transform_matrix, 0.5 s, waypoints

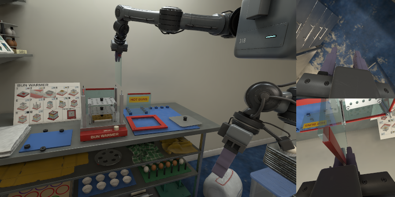R 618 -518 466, 13 -55 -83, 97 24 0, 8. L 296 224 208, 34 0 -94, -67 -70 -25, 42. Base. Camera 543 565 482, -12 -96 -25, -99 11 5
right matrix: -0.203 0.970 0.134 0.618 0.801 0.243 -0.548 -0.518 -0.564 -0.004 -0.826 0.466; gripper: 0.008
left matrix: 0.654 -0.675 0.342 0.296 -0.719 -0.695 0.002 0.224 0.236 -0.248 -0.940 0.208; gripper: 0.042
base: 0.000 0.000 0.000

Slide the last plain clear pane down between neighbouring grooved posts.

right matrix: -0.206 0.970 0.129 0.616 0.814 0.243 -0.528 -0.523 -0.543 -0.004 -0.840 0.425; gripper: 0.000
